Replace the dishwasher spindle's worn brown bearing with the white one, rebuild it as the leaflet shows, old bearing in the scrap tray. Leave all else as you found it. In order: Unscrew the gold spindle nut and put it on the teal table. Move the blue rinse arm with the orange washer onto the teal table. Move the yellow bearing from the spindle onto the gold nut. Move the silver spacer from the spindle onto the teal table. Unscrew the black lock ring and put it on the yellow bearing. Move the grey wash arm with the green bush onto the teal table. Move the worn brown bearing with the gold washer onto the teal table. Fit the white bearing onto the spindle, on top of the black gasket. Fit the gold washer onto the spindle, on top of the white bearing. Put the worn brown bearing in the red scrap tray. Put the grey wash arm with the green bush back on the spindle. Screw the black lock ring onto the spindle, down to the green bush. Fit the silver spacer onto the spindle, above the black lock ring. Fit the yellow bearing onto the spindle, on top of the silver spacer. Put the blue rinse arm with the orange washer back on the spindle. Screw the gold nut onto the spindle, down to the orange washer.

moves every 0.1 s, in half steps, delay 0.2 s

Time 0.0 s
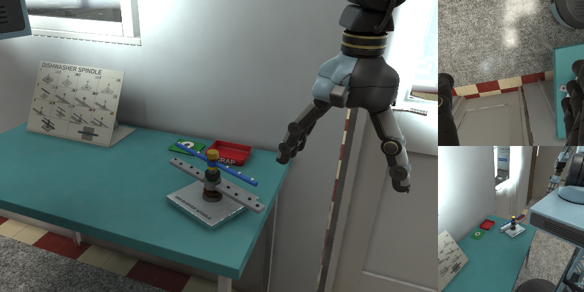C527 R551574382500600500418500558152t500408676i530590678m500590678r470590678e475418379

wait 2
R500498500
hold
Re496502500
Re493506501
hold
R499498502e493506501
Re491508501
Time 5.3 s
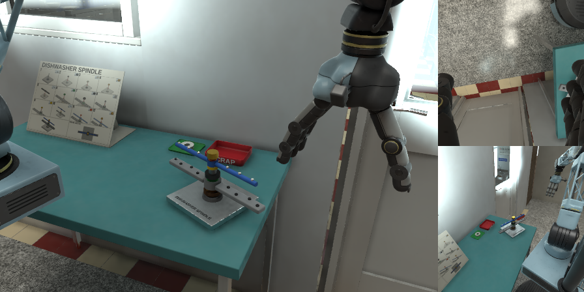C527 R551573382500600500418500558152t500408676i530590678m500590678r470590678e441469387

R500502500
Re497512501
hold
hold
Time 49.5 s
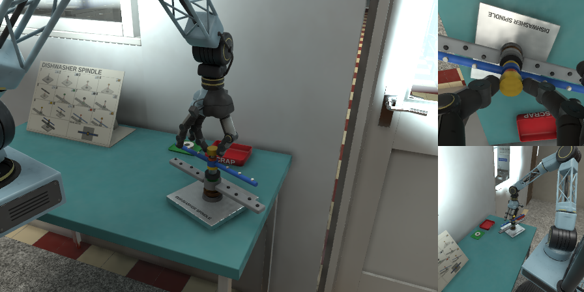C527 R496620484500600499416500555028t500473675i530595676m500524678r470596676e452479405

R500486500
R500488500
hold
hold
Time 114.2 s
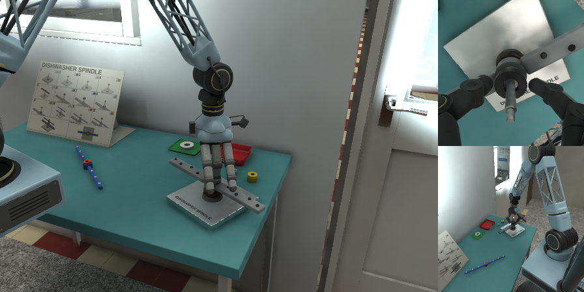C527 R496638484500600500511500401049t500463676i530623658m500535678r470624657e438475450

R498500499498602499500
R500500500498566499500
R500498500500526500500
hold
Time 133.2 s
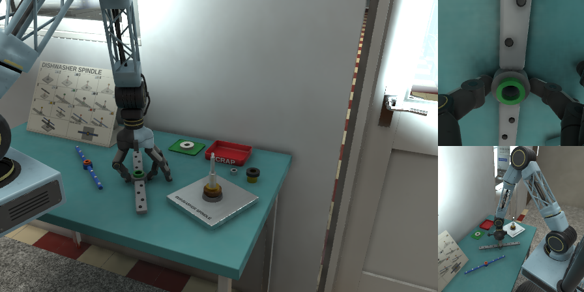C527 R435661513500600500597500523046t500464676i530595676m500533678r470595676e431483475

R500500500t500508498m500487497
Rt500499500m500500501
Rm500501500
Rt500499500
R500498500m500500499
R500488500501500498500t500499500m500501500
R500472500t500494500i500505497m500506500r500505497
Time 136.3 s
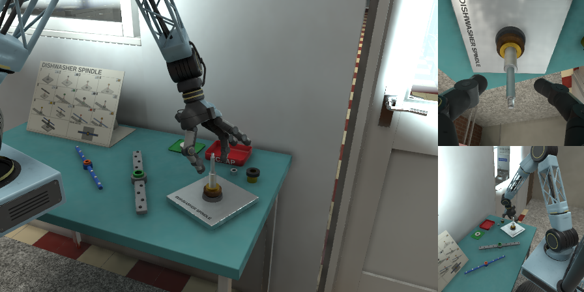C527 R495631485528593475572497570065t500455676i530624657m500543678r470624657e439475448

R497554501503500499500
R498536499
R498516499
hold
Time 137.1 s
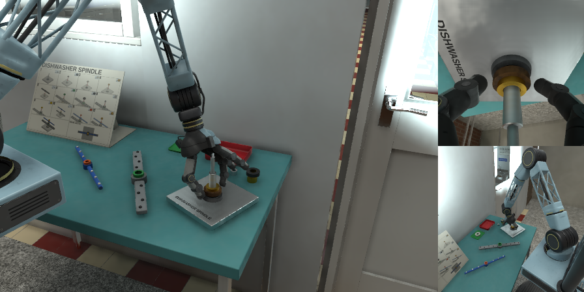C527 R495652485528593476572496570065t500455676i530624657m500543678r470624657e448485457

R502500501t500505500m500495500
Rm500495500
R500500500t500505500m500495500
Rt500505500m500495500
Rt500505500m500495500
Rt500505500m500499500
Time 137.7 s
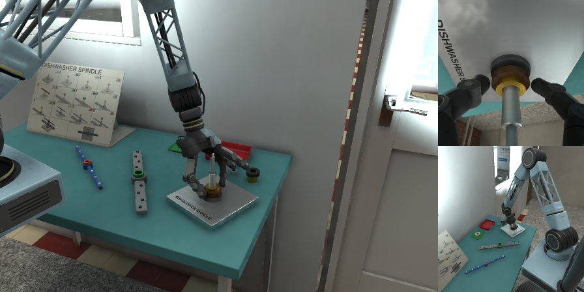C527 R495652485528593476572496570056t500459676i530624657m500538678r470624657e448485457

Rt500502500m500496499
Rt500506498i500496504m500489497r500496504
Rt500510497i500493506m500481495r500493506
R500494500t500511497i500493506m500481495r500493506
R500486500t500512497i500492506m500481495r500492506
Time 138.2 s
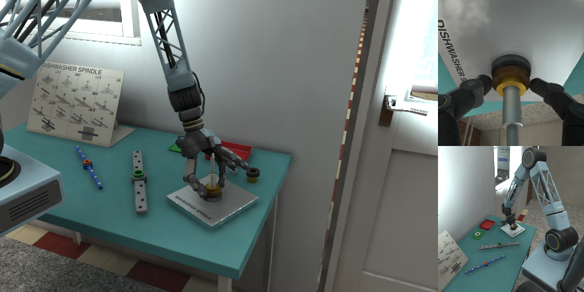C527 R495652485528593476572496570050t500462676i530624657m500536678r470624657e448485457

R500474500i500492506r500492506
R500464500i500492506r500492506
R500448500i500492505r500492505
R500434500i500492505r500492505
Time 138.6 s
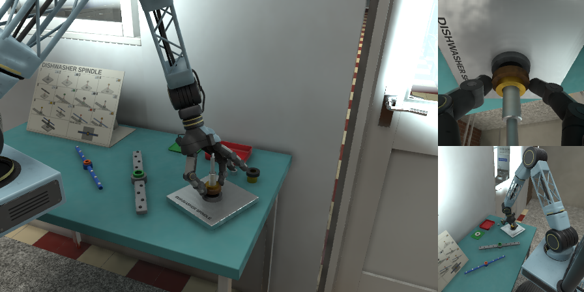C527 R495650485529593476572496570048t500463675i530615665m500534678r470615665e447483456

R500428500i500492505r500492505
R500428500500500500500i500492505r500492505e465464459
R500430500i500492504r500493504e465466461
R500430500e463468465
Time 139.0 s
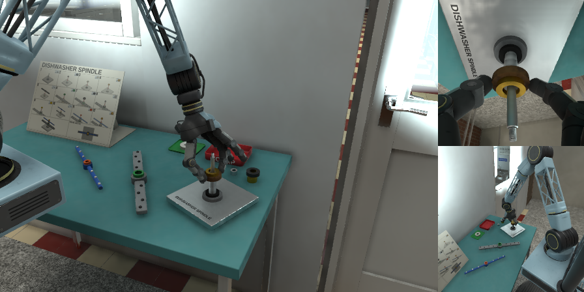C527 R495638485529593476571496570048t500463675i530605671m500534678r470605671e440476450

R500434500e465472470
R501440503i500496501e468476473
R501456498e476484481
R500472500e485490489
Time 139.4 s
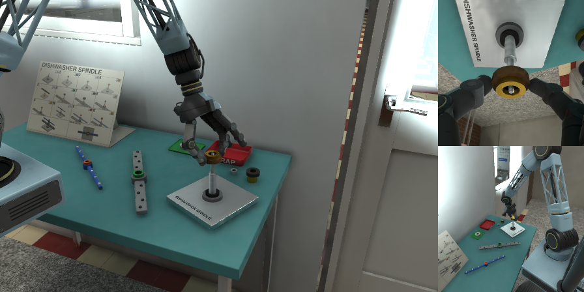C527 R495624485529593476571496570048t500463675i530597675m500534678r470599675e433469442

R500488500
hold
hold
R500498500
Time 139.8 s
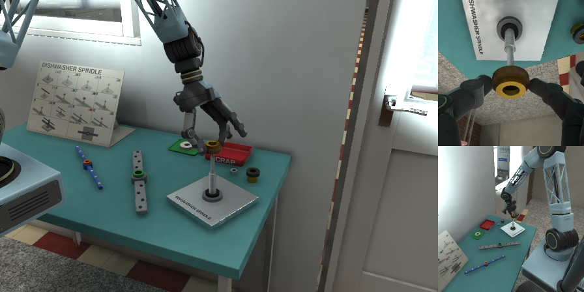C527 R495617485529593476571496570048t500463675i530594676m500534678r470599675e429467439

hold
hold
R493494506
R486488513
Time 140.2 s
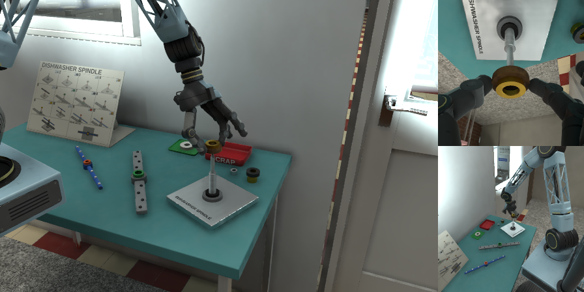C527 R495617485529593476571496570048t500463675i530594676m500534678r470599675e429467439

R471486527
R459494541
R445514553
R437534560
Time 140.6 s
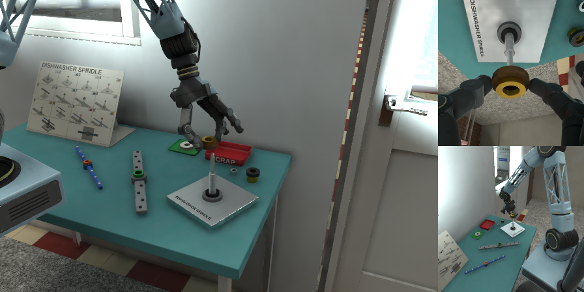C527 R491615489529593476571496570048t500463675i530594676m500534678r470599675e427466440

R435552561e518524554
R437562560e525532559
R442570554e525538563
R446574551e523542569
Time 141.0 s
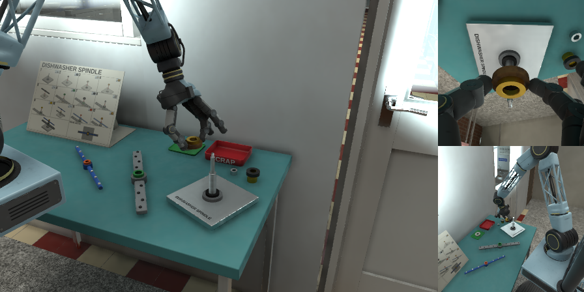C527 R479622501529593476571496570048t500463675i530594676m500534678r470599675e428469448

R449580548e523546573
R455582544e522550575
R464584534e521552572
R471580527e517552566
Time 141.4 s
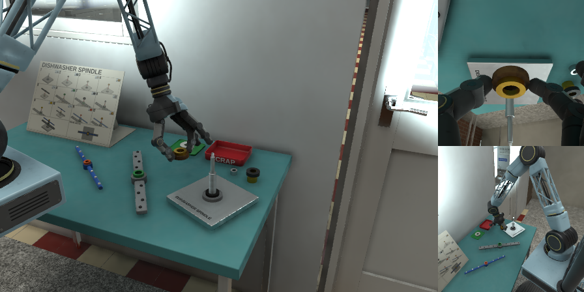C527 R469636510529593476572496570048t500463675i530594676m500534678r470599675e433477462

R482572516e517546553
R491560505e513538540
R498542499e511526526
R498526499502500501500e510516513
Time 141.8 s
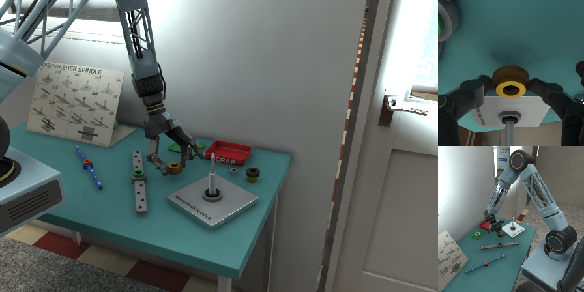C527 R463654516529593475572496570048t500463675i530594676m500534678r470599675e437488476

R501514498511500509500
R503510497521500518500
R506506492525500524500
R504502495525500524500
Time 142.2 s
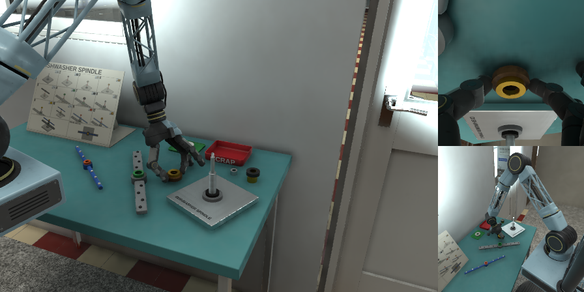C527 R463660516525595480572496570048t500463675i530594676m500534678r470599675e440492479

R503500497517500516500
hold
hold
Rt500509498m500486497r500499500
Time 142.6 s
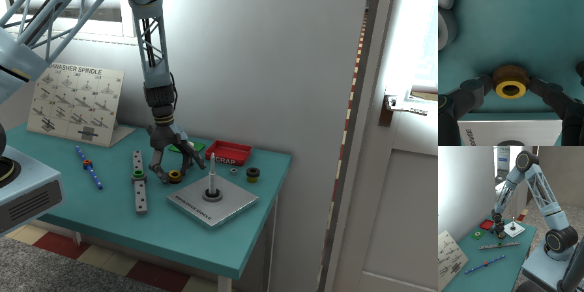C527 R464661515513599493572496569048t500463675i530594676m500534678r470599675e448490467

Rt500503499m500495499
Rt500499500m500501500r500501500
R500498500499500502500r500501500
R502494501504500506500t500499500
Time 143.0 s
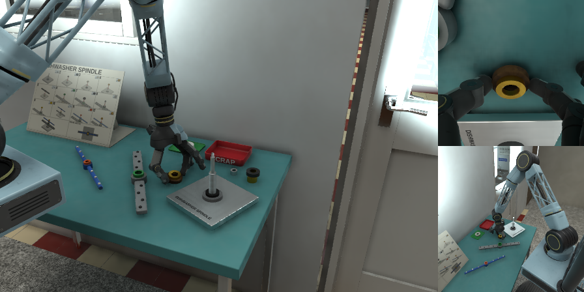C527 R464661515513599493572496569049t500462675i530594676m500535678r470597675e448490466

R503490499511500511500t500499500m500501500
R502490494513500514500t500497500i500510495m500504500r500508495
R502490496513500514500t500497500i500516491r500514491
R503494499509500510500i500522488r500519487
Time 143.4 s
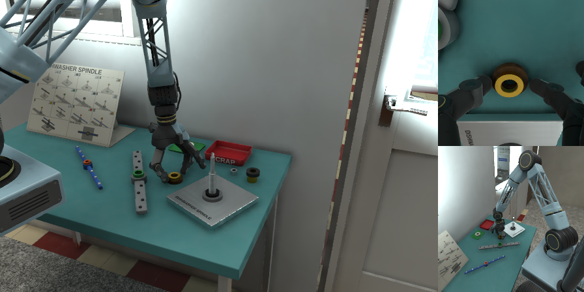C527 R464659515508600497572497569052t500461675i530594676m500536678r470599675e451490462

Ri500517490r500516489
Ri500512492r500513490
Ri500508493
Ri500507494r500504496
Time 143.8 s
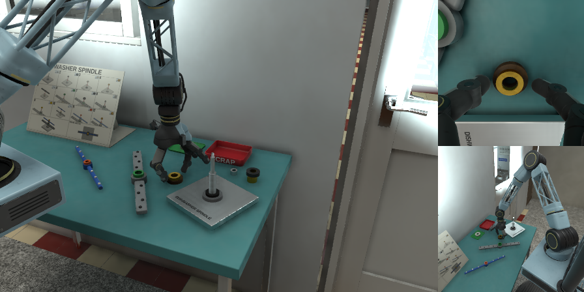C527 R464658515502600502572497569057t500459675i530615665m500539678r470616664e456490454

Rt500503500m500497500r500503498
R498504499t500504500m500495500
hold
Rt500504500m500495500
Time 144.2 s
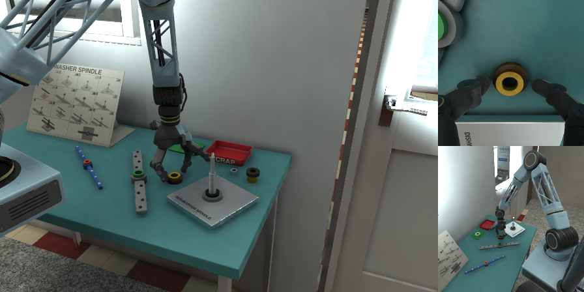C527 R464658515502600502572497569056t500460675i530624657m500539678r470624657e456490454

Rt500504500m500496500
R501500498t500504500m500496500
Rt500504500m500496500
Rt500504500m500496500
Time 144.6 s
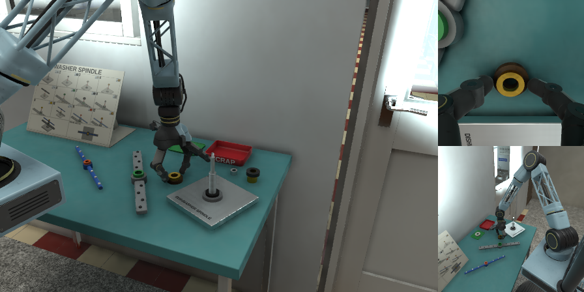C527 R464659515502600502572497569046t500464675i530625657m500533678r470625657e456490454

Rt500504500m500496500
Rt500504500m500496500
Rt500504500m500496500
Rt500501500m500498499
Rt500503499i500496503m500493498r500496503
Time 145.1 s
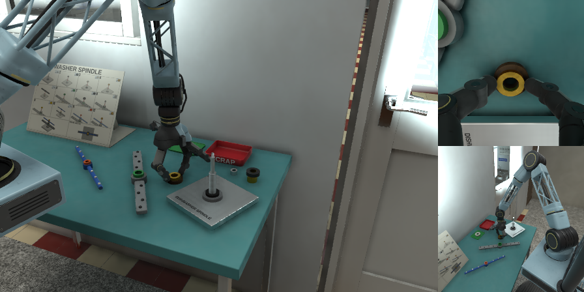C527 R464659515502600502572497569037t500469676i530625657m500529678r470625657e456490454

Rt500506498i500493506m500488496r500493506
R500498500t500507498i500493506m500487496r500493506
Rt500508498i500492506r500492506
R500496500i500492506r500492506
R500496500i500492506m500489497r500492506
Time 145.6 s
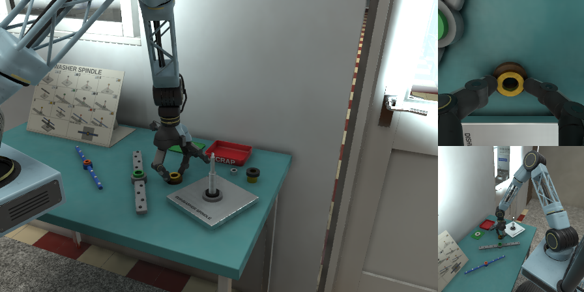C527 R464659515502600502572497569034t500469675i530619661m500527677r470619661e456490454

R500496500i500492505r500492505
R500496500i500492505r500492505
R498496504i500492505m500489497r500492505
R495498507t500507498i500492505r500492505
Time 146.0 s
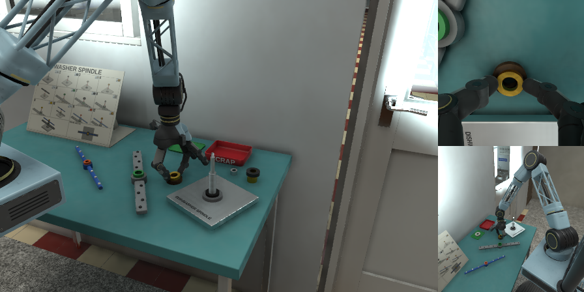C527 R464658515502600502572497569032t500470675i530610668m500526677r470610668e456490454

R489502511t500504500i500493504m500494499
R487504514t500503500i500497501m500494499r500497501
R487504516t500504500m500493499
R487504516t500505499i500499500m500490497r500499500e498504510
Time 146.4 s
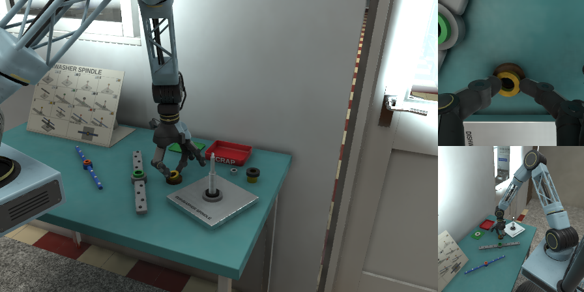C527 R463657516502600502572498569023t500475674i530601674m500521676r470601674e455490454

R489506511i500496501r500496501
R494512504t500505499i500496502m500491497r500496502
R497512501r500496502
Rt500504500i500498501m500490497
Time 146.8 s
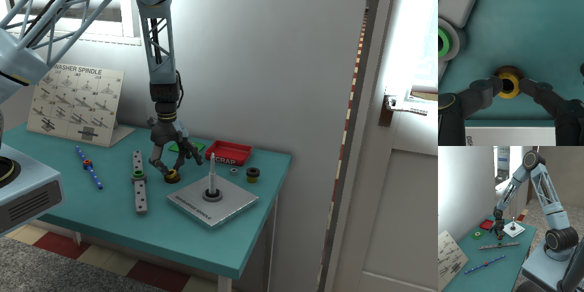C527 R461657518502600501572498569020t500477674i530598675m500520677r470599674e455490456

R499512502
hold
hold
R497506501t500502500m500495499
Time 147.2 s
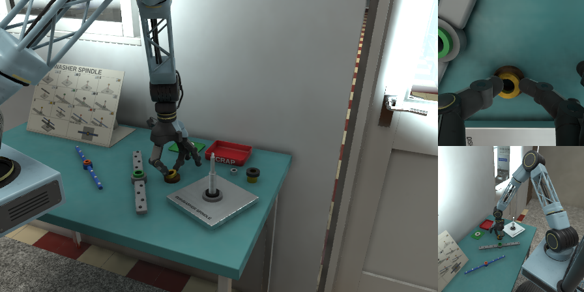C527 R461657519502600501572498569020t500477674i530595676m500521677r470595676e455490456

R497500501t500500499m500500501
R499496497t500499500m500501500
R501494494
R501494492t500498500m500501499
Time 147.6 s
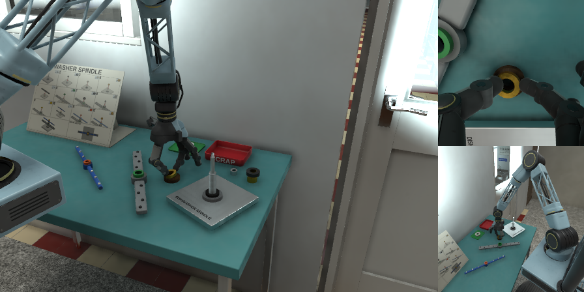C527 R460657519502600501572498569022t500477674i530594676m500522678r470595676e455490456

R501496492t500495501i500510495m500505500r500510495
Rt500490502i500517491m500509501r500519490
Rt500489502i500517491m500511501r500523486
Ri500516490r500518487
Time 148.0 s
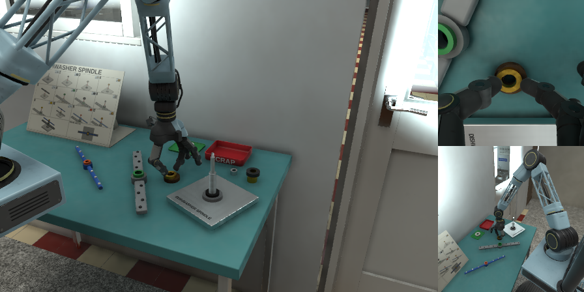C527 R461656517502600502572497569027t500474674i530599674m500524677r470599674e454489455

Ri500514489r500511491
Ri500512491r500509492
hold
Rt500499500i500504497r500505496
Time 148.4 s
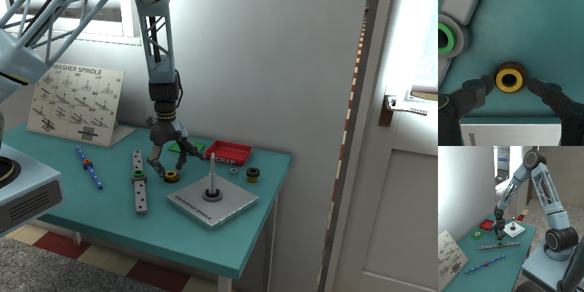C527 R461656517502600502572497569045t500465676i530618662m500533678r470618663e454489455

Ri500501499r500505496
hold
R498504499r500501498
R499512497r500501499
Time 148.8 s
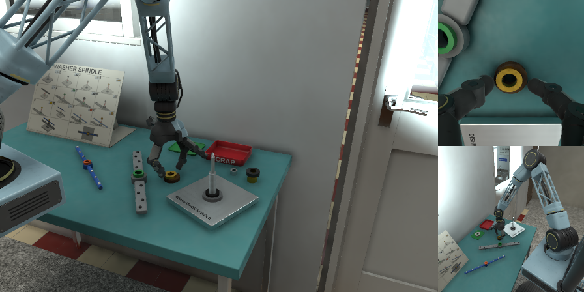C527 R461656517502600502572497569046t500464676i530624657m500534678r470624658e454489455

R499518497r500503498
R499518497r500505496
R501512498r500502498
hold
